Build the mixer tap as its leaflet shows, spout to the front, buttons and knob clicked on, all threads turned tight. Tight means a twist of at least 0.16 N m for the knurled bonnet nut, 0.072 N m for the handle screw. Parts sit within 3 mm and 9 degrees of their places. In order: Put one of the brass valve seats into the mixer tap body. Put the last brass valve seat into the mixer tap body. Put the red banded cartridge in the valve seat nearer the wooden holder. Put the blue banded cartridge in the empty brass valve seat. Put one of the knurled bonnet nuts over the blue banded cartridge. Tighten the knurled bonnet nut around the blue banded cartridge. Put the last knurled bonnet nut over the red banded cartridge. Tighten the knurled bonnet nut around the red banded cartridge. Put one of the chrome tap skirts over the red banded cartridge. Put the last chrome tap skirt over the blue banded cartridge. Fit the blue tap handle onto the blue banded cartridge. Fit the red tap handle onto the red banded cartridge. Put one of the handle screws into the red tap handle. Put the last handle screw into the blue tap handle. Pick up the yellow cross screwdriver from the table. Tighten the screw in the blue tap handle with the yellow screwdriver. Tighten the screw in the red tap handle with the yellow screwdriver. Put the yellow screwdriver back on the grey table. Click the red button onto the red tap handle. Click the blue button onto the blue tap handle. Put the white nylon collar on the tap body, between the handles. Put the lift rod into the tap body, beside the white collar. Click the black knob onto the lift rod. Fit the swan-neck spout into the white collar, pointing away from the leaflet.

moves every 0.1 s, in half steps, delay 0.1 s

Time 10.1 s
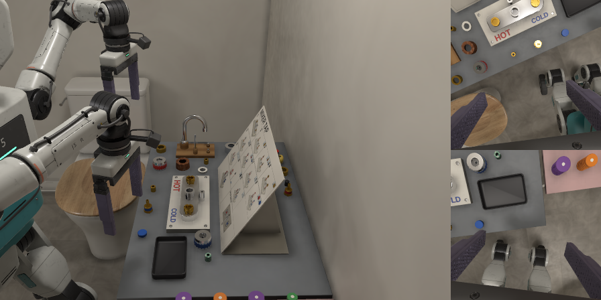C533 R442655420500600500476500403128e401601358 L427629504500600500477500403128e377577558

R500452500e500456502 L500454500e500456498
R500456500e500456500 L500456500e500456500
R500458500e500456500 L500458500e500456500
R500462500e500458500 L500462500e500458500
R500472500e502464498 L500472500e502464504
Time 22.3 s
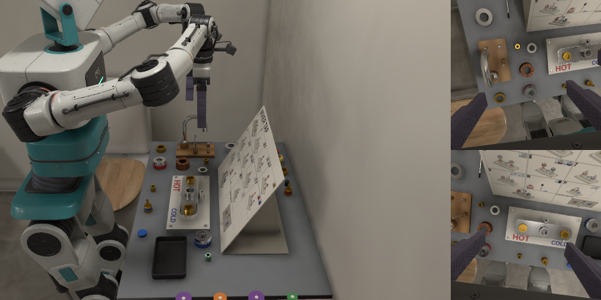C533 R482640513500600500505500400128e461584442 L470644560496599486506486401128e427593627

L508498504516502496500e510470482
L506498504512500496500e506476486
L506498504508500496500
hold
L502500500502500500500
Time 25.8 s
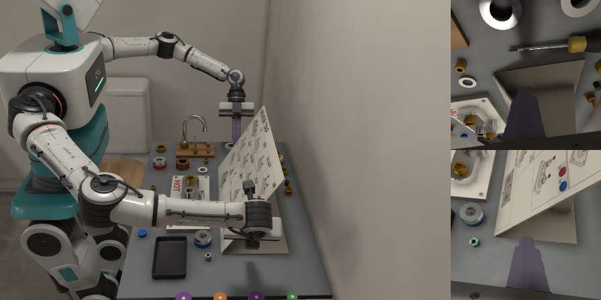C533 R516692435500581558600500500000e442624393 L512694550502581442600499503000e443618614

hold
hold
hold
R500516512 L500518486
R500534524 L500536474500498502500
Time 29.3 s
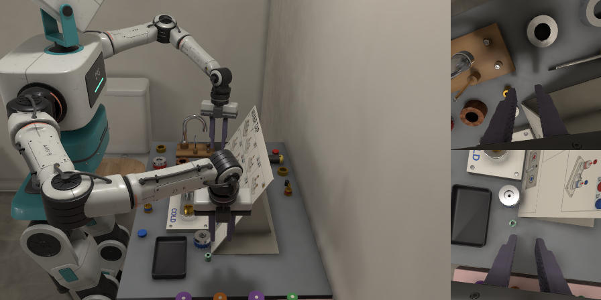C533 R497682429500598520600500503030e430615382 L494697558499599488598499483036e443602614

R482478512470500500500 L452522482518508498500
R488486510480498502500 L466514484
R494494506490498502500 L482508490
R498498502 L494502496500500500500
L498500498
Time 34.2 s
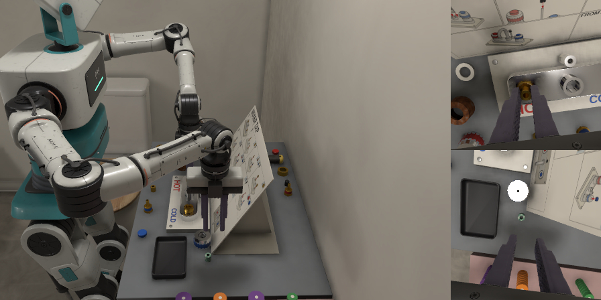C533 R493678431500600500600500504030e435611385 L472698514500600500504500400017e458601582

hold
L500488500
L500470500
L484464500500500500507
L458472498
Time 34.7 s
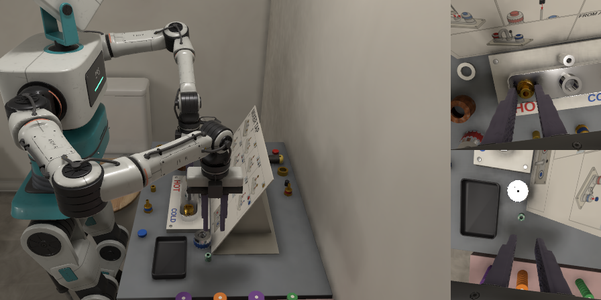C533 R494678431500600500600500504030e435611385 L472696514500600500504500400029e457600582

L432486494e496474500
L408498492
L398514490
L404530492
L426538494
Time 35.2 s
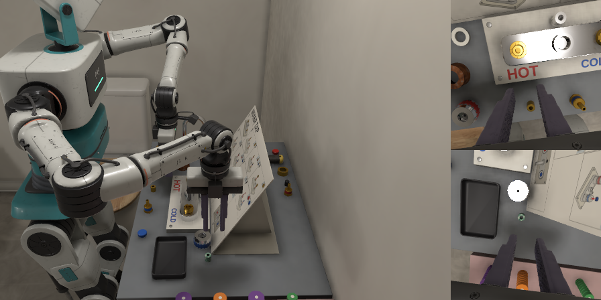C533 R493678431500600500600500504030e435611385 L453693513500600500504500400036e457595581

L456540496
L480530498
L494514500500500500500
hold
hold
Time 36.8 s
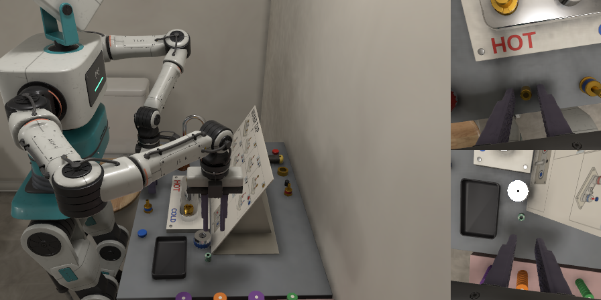C533 R494678431500600500600500504030e435611385 L441709512500600500504500400032e459605575

hold
hold
hold
L502486498500500500495
L508472492
L522464476
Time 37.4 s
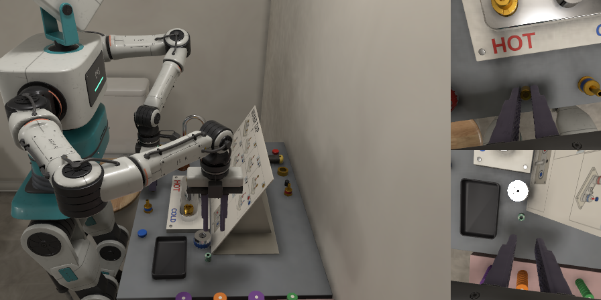C533 R494678431500600500600500504030e435611385 L441707511500600500504500400017e459604575

L536460460
L550458446
L558460438
L562462436
L564466434
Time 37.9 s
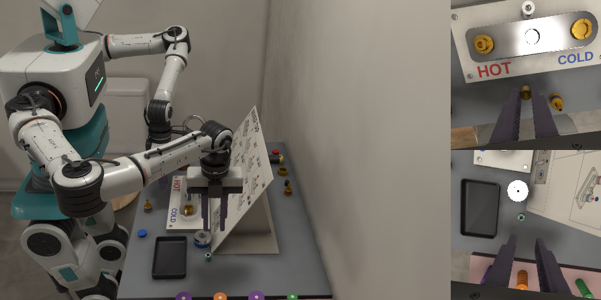C533 R494678431500600500600500504030e435611385 L453697498500600500504500400017e459600569

L564472432
L562478432
L558486438
L552498446
L538512462
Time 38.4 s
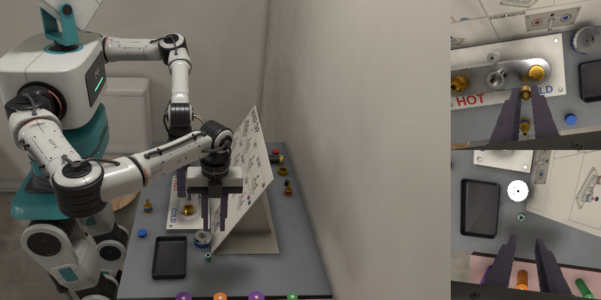C533 R494678431500600500600500504030e435611385 L470690481499600500504500400017e458602554

L520520480
L510514492
hold
hold
hold
L500512502
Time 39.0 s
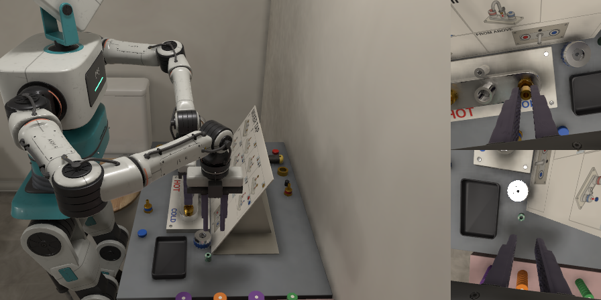C533 R494678431500600500600500504030e435611385 L474693477500600500504500400017e457606547

L500522502
L500526500
L500522498
L500514500
hold
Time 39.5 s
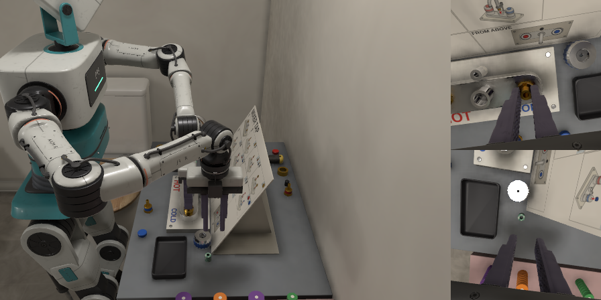C533 R493678431500600500600500504030e435611385 L474698477500600500504500400017e457609547

hold
L500502500500500500512
hold
hold
L500502500
L500490500
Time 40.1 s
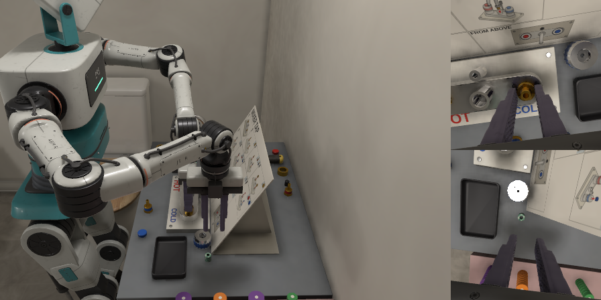C533 R494678431500600500600500504030e435611385 L474699477500600500504500400029e457609547

L500472502e500476504
L500462514
L500466534
L500468560
L498468584
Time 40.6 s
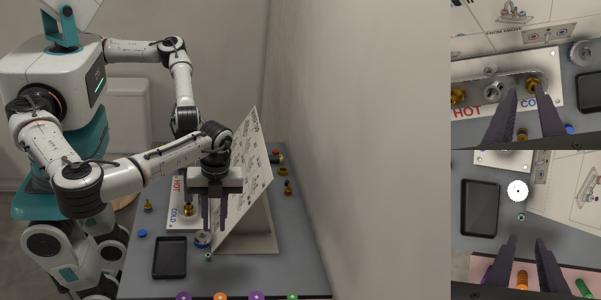C533 R494678431500600500600500504030e435612385 L474691482501600500504500400029e458603551

L500468598
L500470604
L498474606
L498474606
L498476602e476476592
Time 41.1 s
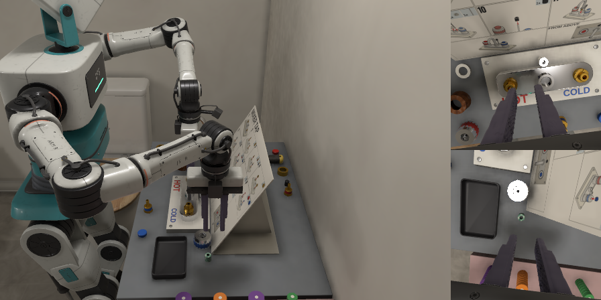C533 R494678431500600500600500504030e435611385 L474683509501600499504499400029e457596577

L500478596e472478582
L500484582
L500488560
L500492534
L500496514
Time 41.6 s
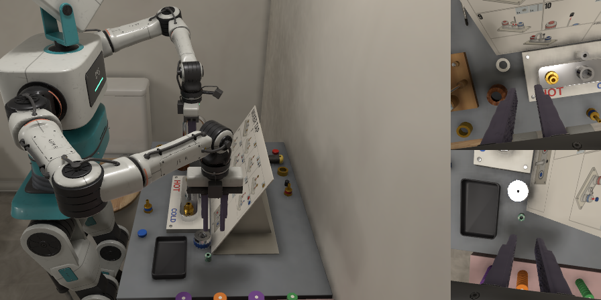C533 R494678432500600500600500504030e435611385 L474678530500600499504499400029e450591599

hold
hold
hold
B504500500
B514500500
B523500500
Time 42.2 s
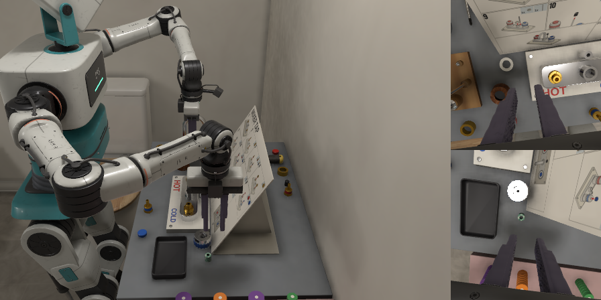C533 R494678431500600500600500504030e435611385 L474678531500600500504500400029e450591600

L504504500 B524500501
B514500500
B503500493
B498500481
L498498498 B499500467
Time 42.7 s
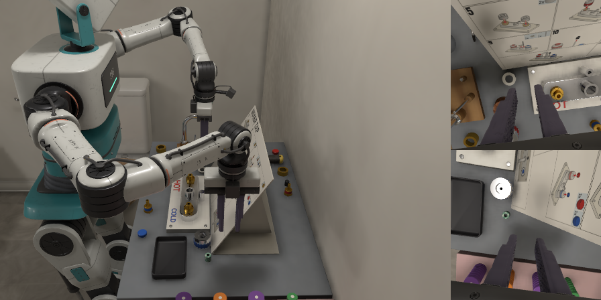C533 R502678431500600500600500503030e443611385 L483678531500600500503500400029e459591600

R502502498 B500500454
R500502498 L502500498 B500500443
R496500498500502500500 B500500435
B500500429
B500500427
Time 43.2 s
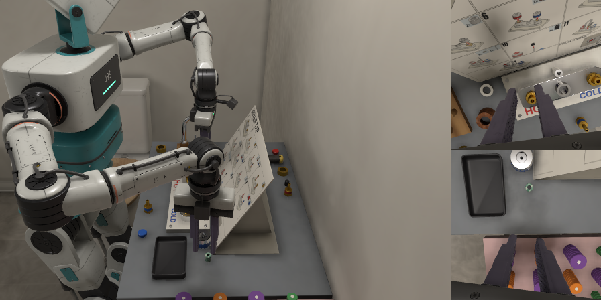C533 R486678410500600500599500484030e419611375 L485678512500600500485500401029e475591584

R500500500 B500500428
B500500432
B500500439
B500500449
R502500500 B500500461
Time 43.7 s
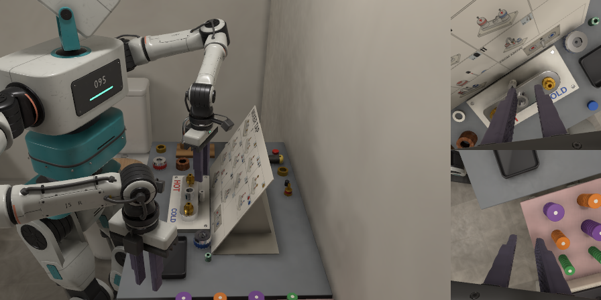C533 R457678386500600500591500459030e384611370 L483678484500600500460500409029e492591556

B500500474
R502500502 B500500487
R504500502500498500500 L500500502
R502500502
hold
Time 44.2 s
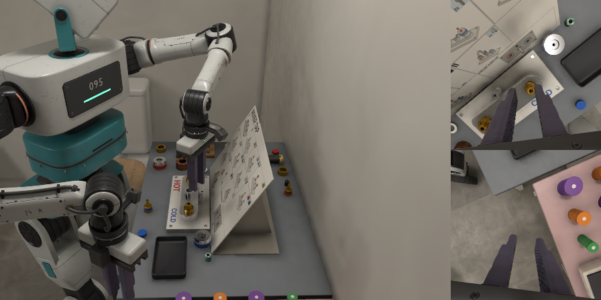C533 R447678380500600500588500452030e372611370 L480678475500600500452500412029e496591547

hold
R498502528502504500500 L518480508500492500500
R496504560502508498500 L540460516500484500500
R492506588504512498500 L558440524500478500500
R490510604506514498513 L568430528500476498500
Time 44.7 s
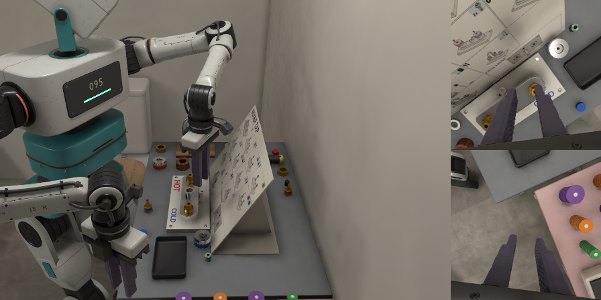C533 R446678386501600501586500450030e372612370 L485674477500600500457500410029e495590550

R490512610506516496500 L574426530500474498500
R492510610506516496500 L574426530500472498500
R492510612506516498500e536504506 L574426530500472498500e488472526
R490510610506516498500e544506510 L576430530500472498500
R490512610506516496500e550510514 L580434532502474498500
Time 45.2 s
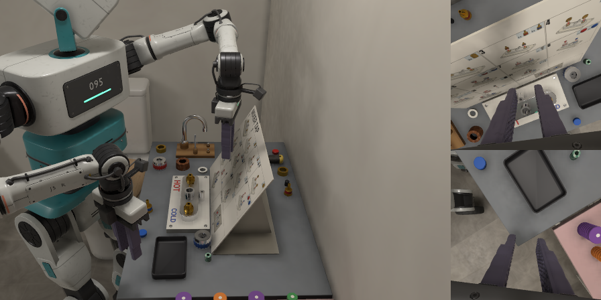C533 R444681416504600505578500437043e378614371 L504654485501600499481499402029e493583560

R492514610506516496500 L582440532502476498515
R492514610506514496500 L588460532500480498500
R492514610506514496500 L590482532500486498500
R492516610506516496500 L582516532
R494518610506516496500 L572544530
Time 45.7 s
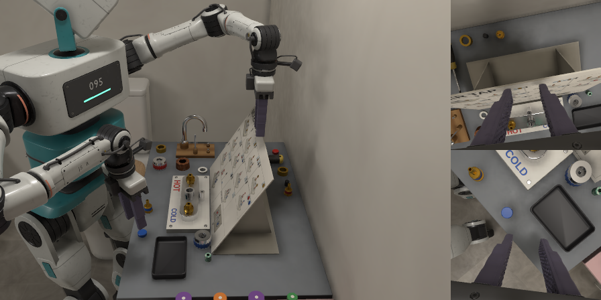C533 R441685446509599508568499427043e395618377 L527640494502600499501499400044e492581561

R494520608504516496500 L562572528500506498500
R494522606504516496500e582528570 L552588528500514498500
R494526602504514496500e574530574 L542596528500516498500
R496530592504512496500e560534572 L538598526500516500500
R498530566504508496500 L536600526500518500500
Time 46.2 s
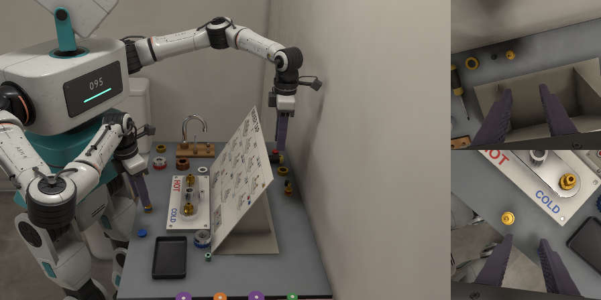C533 R440691475514599509557499418043e418626395 L543660502502600500494500400044e496591561

R502528538504506498500 L536598524500518498500
R502516516 L534594524500514498500
L532586520500512498500e504538488
R500500500 L526572516500508496500
L520556512
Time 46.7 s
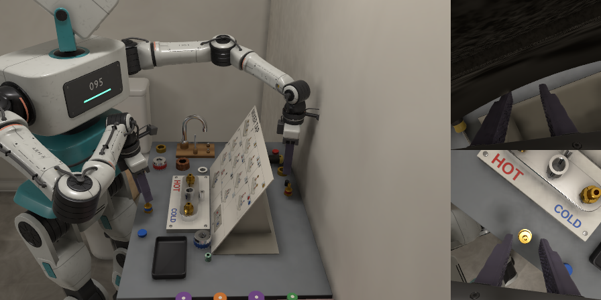C533 R440696485516598510553500415043e424632403 L553686509501600500479500402044e498604559

L516544510498502496500
L512534506498500494500
L508520506
L502506502
hold
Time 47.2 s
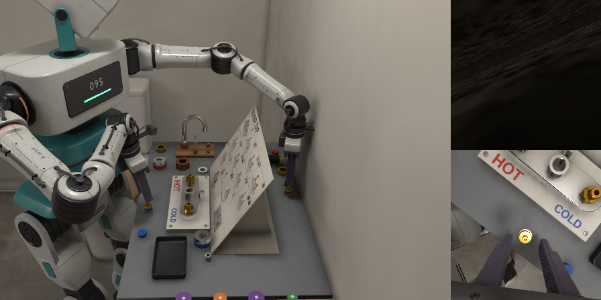C533 R440696485516598511553500415043e423632403 L556697511505600499478500403044e498610559

hold
L502516498
L502534498
L500546498
L500546498
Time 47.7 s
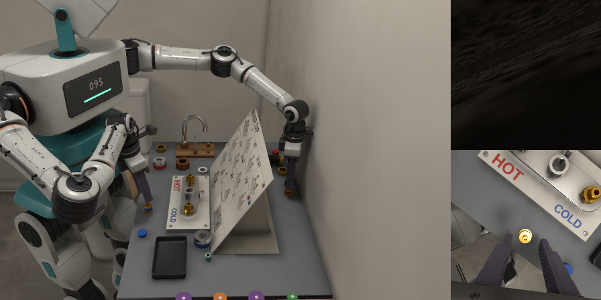C533 R440696485516598510553500415043e423632403 L557702511505600499478500402044e498612558

L500538498
L500526500
L500514500
hold
hold
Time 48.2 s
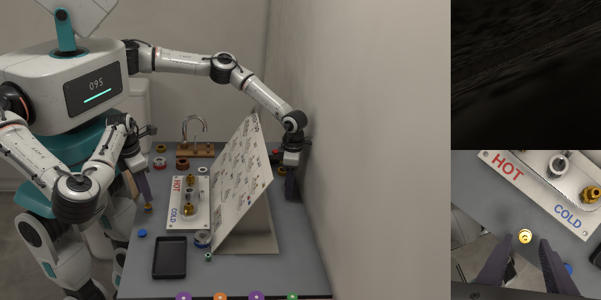C533 R440696485516598510553500415043e423632403 L557709510505600499478500403044e498617555

L500500500500500500475
hold
hold
hold
hold
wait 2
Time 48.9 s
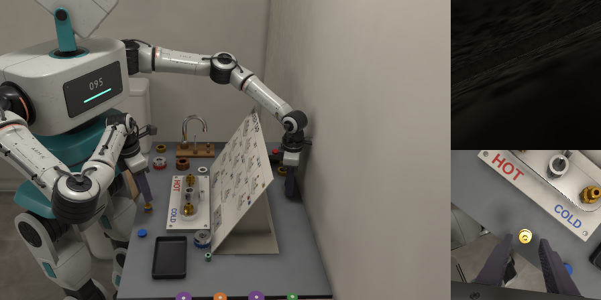C533 R440696485516598510553500415043e423632403 L557709510505600499478500403025e498617555

L500500500500500500493
L500500500500500500504
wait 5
L494486500500506504500
L488470502502512506500
L482458500504516510500
L476452500504520514500
L474450500504516514500
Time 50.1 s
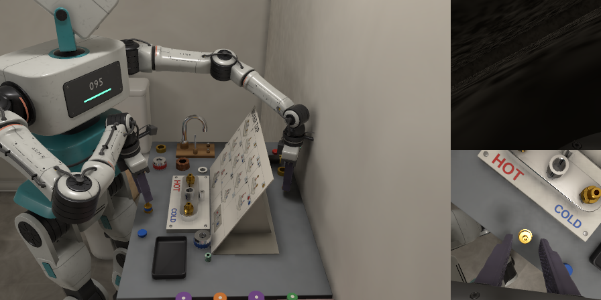C533 R440696485516598510553500415043e423632403 L554703511500600500468500405025e498614556

L476448502504510510500
L476438502
L476426502500498500500
L476410502498496498500e492444542
L476398502498498496500
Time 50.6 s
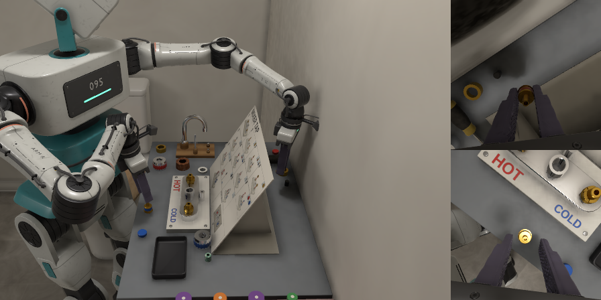C533 R440696485516598511553500415043e423632403 L547685511495600502463500407025e498606560

L476392502498500496500
L476390504498500496500
L476390504498500496500
L474394502498500496500
L466400502498500496500e482456522
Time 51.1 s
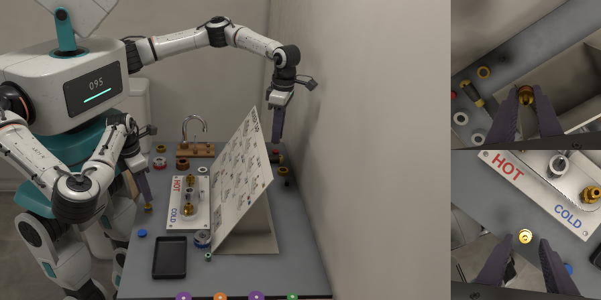C533 R440696485516598511553500415043e423632403 L541656512501600500464500407025e494592571

L454408502498498496500e480456524
L438432502
L424462502500496500500
L416500502
L412532502500496502500
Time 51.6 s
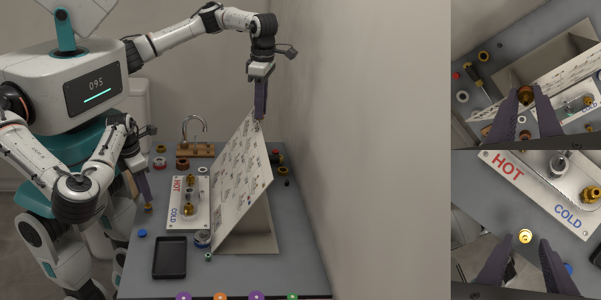C533 R440696485516598511553500415043e423632403 L524638513504600499466500406025e489583579

L414558502500494502500
L420574502500494502500e494520528
L424584500500494502500e496520522
L424584500500494502500e500524516
L426584502500496500500e502526512
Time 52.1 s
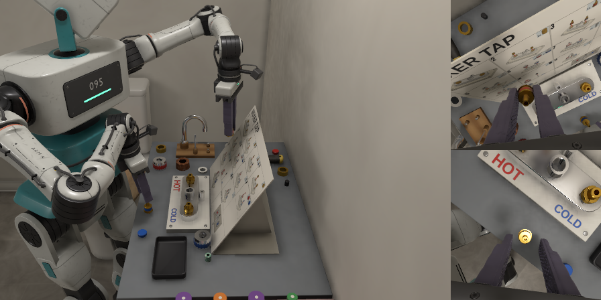C533 R440696485516598511553500415043e423632403 L502656513504600499471501404025e487587587

L428584502498496500500e504526506
L428586502498494500500e508526496
L430584502500494500500e512524490
L432580502500496500500e514522482
L438572502498496500500
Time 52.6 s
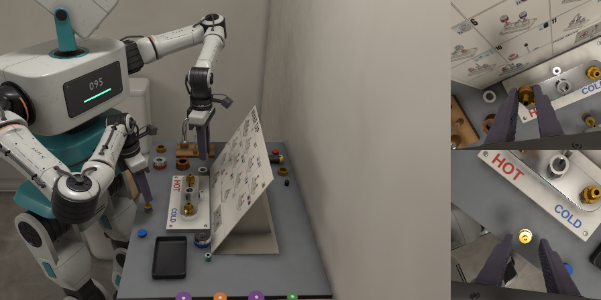C533 R440696485516598510553500415043e423632403 L483679514505600499476501403025e489594587

L452556500
L466538500500498502500
L482518500
hold
hold
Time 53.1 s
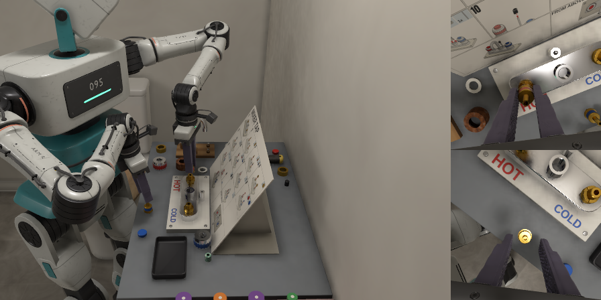C533 R440696485516598510553500415043e423632403 L473690514505600499478500403025e492599582

hold
L500508500
L500518500
L500524502500500498500
L500524500
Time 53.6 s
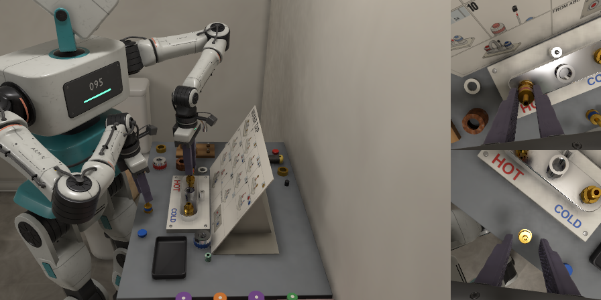C533 R440696485516598510553500415043e423632403 L473693514505600499478500403025e492600582

L498522500
L500516500
L500510500
hold
hold
L500504500500464500500
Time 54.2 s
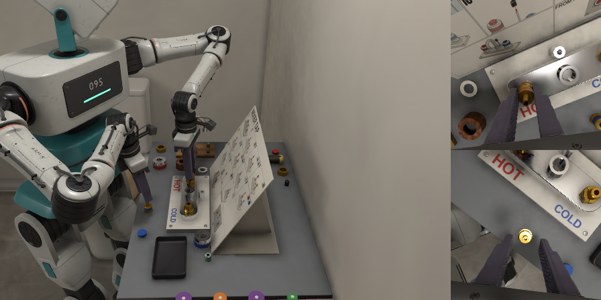C533 R440696485516598510553500415043e423632403 L473697514506600499477500403025e493602581

L500504500500426500500e504508494
L502504502500412500500
L500502502500414502500e502506496
L500500502500414500500
L498500500500412500500
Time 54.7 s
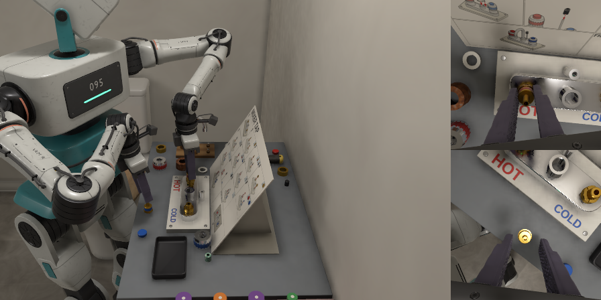C533 R440696485516598510553500415043e423632403 L473697514505600502535500406025e493604579

L498500500500410500500
L498500500500412500500e500508498
L500500500500412498500
L500500500500418500500
L500500500498448500500
